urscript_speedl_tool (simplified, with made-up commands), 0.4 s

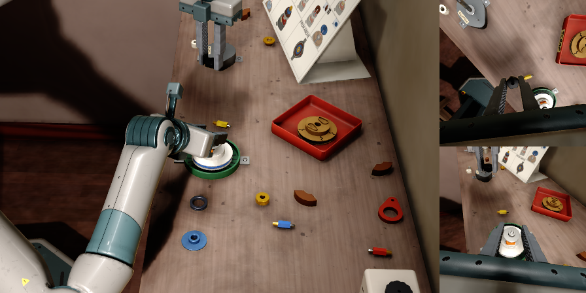R -14 873 1039, 40 57 72, 87 0 -49, 40. L -16 810 1218, 0 100 0, 86 0 -52, 28. Base. Camera 951, 0 66 75, 100 0 0

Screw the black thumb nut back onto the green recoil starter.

right: speedl(in_tool([-0.020, -0.002, -0.172, 0.00, 0.00, 0.00]), a=5)
right: rq_move(175)
left: speedl(in_tool([-0.040, 0.022, 0.005, 0.00, 0.00, -0.15]), a=5)
left: rq_move(255)
set_base([0.000, 0.000, 0.000])
